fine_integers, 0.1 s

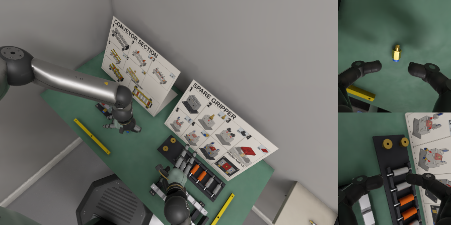R 391 -196 122, 60 23 -76, 77 -40 49, 30, tips 0 -25 129, 23 102 129, 0 23 131, -23 103 129. L 463 66 37, -1 4 -100, 17 -99 -4, 36, tips 0 28 129, 23 -103 129, 0 -26 131, -23 -102 129. Base. Camera 283 -140 888, 38 6 -92, 40 -91 11
39092,-19563,12157,22883,16096,9918,2965,0,-2450,12902,2303,10245,12937,0,2285,13098,-2303,10256,12920,46276,6619,3674,-30930,-2579,63,3596,0,2802,12885,2303,-10277,12881,0,-2565,13060,-2303,-10240,12927,0,0,0

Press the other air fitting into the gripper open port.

39087,-19574,12155,22879,16097,9908,2982,0,-2468,12927,2303,10171,12937,0,2356,13049,-2303,10277,12953,46071,6621,2651,-30872,-2507,99,3006,0,2402,12885,2303,-10200,12961,0,-2165,13060,-2303,-10214,12964,-7,1,1
